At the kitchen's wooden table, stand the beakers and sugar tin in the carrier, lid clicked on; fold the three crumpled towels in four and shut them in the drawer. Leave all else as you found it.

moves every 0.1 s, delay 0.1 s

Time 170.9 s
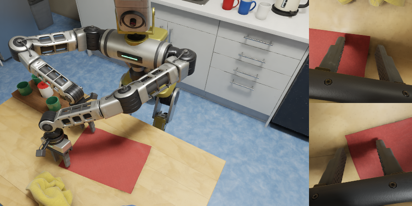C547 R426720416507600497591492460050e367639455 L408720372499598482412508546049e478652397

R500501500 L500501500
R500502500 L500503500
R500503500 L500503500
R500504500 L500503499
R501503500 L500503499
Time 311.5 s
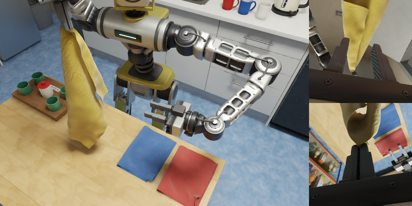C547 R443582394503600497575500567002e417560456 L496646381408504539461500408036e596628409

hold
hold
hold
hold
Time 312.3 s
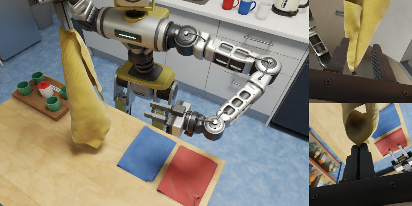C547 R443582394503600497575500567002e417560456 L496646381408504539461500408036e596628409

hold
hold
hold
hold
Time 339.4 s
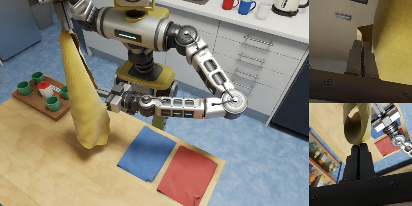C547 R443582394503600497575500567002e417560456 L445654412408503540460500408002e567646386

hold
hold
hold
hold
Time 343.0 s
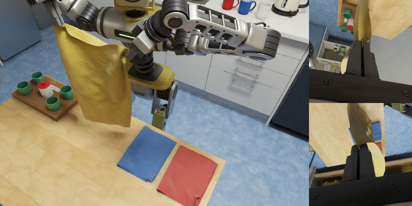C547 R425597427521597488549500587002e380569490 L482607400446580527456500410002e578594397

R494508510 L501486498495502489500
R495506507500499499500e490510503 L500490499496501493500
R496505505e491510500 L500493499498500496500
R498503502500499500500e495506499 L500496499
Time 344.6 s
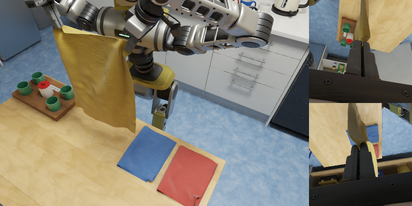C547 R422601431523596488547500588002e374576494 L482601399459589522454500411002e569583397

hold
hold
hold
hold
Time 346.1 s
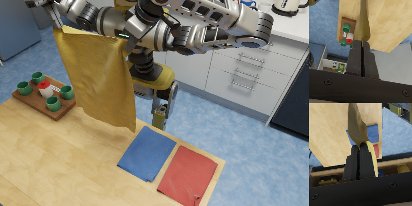C547 R422601431523596488547500588002e374576494 L482601399459589522454500411002e569583397

B500500490
B500500488
B500500490
B500500494
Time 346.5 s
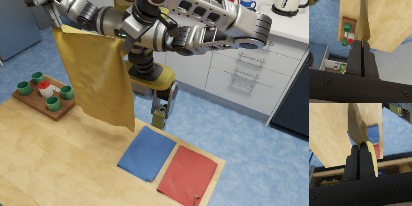C547 R421601433523596487549500587002e374576497 L480601399460589523451500413002e566583394

hold
B500500499
B500500498
B500500497
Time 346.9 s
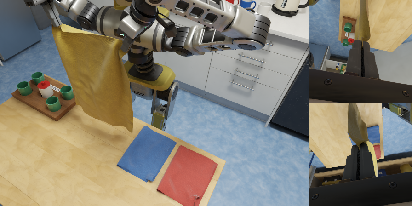C547 R420601433523596487550500587002e374576498 L479601399460589523450500413002e566583394

B500500496
B500500494
B500500493
B500500493
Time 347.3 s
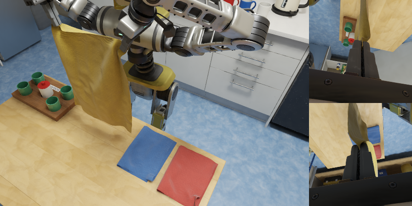C547 R420601434523596486551500586002e375576500 L478601400460589524449500414002e564583393

B500500493
B500500492
B500500492
B500500492
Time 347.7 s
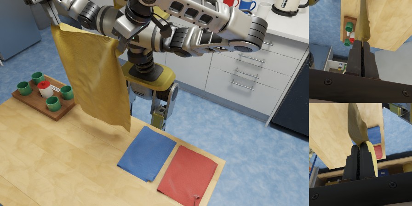C547 R419601436522596486553500585002e375576503 L476601400461589525447500415002e562583391

B500500491
B500500491
B500500492
B500500493
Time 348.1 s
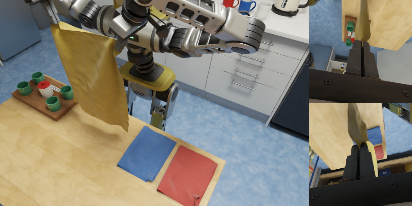C547 R418601438522596485555500583002e376576505 L475601400461589526445500416002e561583389

B500500510
B501500522
B501500518
hold
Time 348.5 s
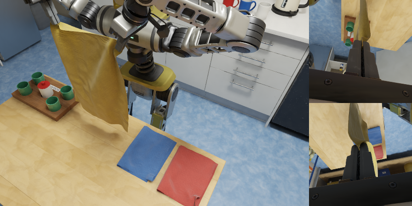C547 R418601436523596486553500585002e375576502 L476601400461589525447500415002e563583391

hold
hold
hold
hold
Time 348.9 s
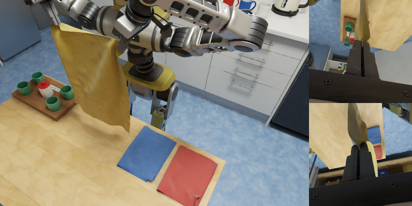C547 R419601435523596486553500585002e375576501 L477601400461589524448500415002e563583392

hold
hold
hold
hold
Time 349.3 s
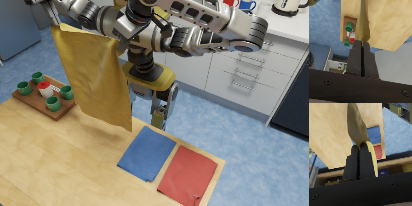C547 R419601435523596486552500585002e375576501 L477601400460589524448500415002e564583392

hold
hold
hold
hold
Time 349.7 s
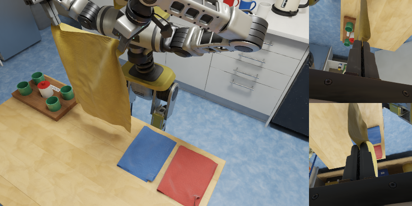C547 R419601435523596486552500585002e375576501 L477601400460589524448500415002e564583392

hold
B500500501
B500500504
B500500507
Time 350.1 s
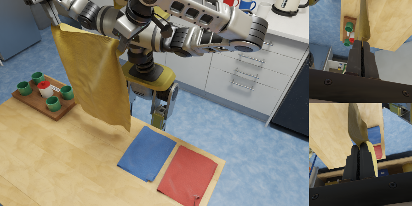C547 R419601435523596486552500585002e375576501 L477601400460589524448500415002e564583392

B500500508
B500500507
B500500498
L499500500
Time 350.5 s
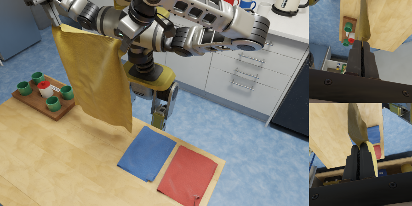C547 R420601433523596487551500586002e374576499 L479601399460589523450500414002e566583393

R499500501
hold
R501500499 L501500500
L501500500 B495500494
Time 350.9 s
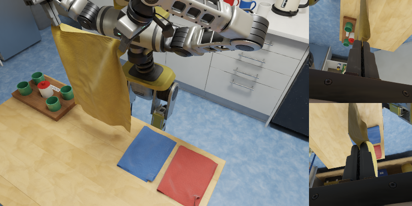C547 R420601434523596486551500586002e375576500 L478601399460589524449500414002e565583393

R500500500 B485500482
B477501471
B477501472
B487500485
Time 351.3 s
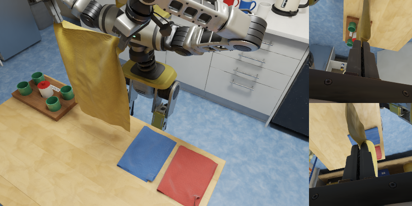C547 R420601445522596485556500583002e380576515 L476601406462589526444500417002e562583394

hold
hold
hold
hold
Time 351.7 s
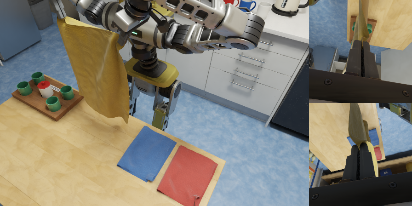C547 R420601447522596485558500582002e380576516 L476601408462589527443500418002e562583395

hold
hold
hold
hold
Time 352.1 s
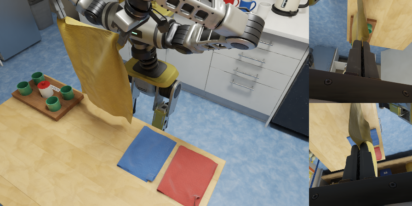C547 R421601447522596485557500582002e380576516 L476601408462589527443500418002e562583395

hold
hold
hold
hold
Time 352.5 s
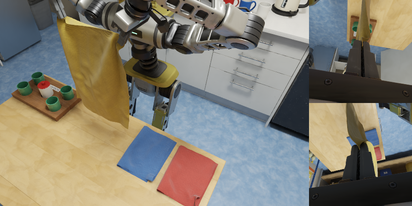C547 R421601447522596485557500582002e380576516 L476601408462589527443500418002e562583395

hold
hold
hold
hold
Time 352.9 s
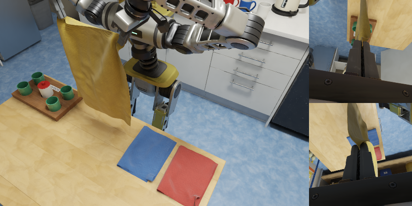C547 R421601447522596485557500582002e380576516 L476601408462589527443500418002e562583395

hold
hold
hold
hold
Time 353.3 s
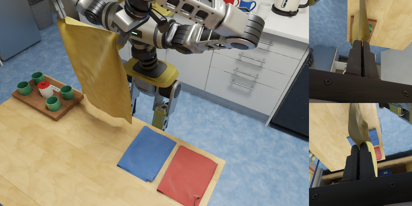C547 R421601447522596485557500582002e380576516 L476601408462589527443500418002e562583395

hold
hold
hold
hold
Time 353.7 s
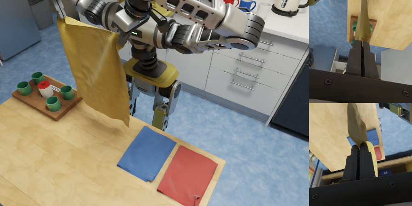C547 R421601447522596485557500582002e380576516 L476601408462589527443500418002e562583395

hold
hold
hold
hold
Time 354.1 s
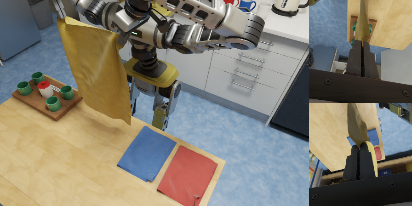C547 R421601447522596485557500582002e380576516 L476601408462589527443500418002e562583395

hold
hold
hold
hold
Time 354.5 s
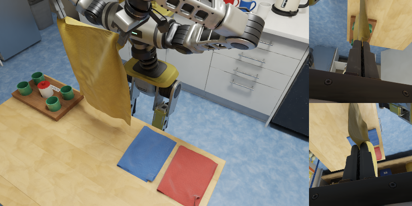C547 R421601447522596485557500582002e380576516 L476601408462589527443500418002e562583395

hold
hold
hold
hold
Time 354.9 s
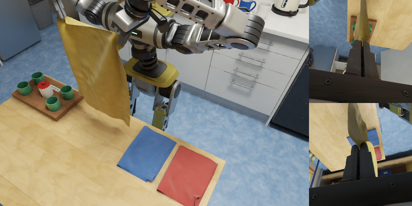C547 R421601447522596485557500582002e380576516 L476601408462589527443500418002e562583395

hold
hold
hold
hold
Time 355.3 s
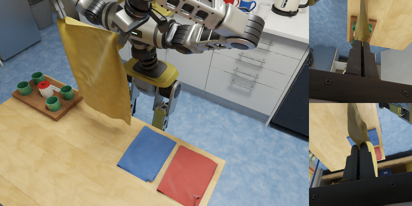C547 R421601447522596485557500582002e380576516 L476601408462589527443500418002e562583395

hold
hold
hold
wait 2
R499503501 L500503502
